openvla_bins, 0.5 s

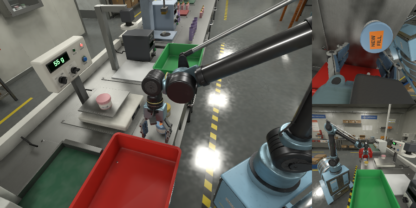R 1 135 749, 3 84 54, 95 15 -28, 92. Camera 636, -8 -73 -67

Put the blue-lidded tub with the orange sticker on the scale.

142 115 139 128 128 128 195
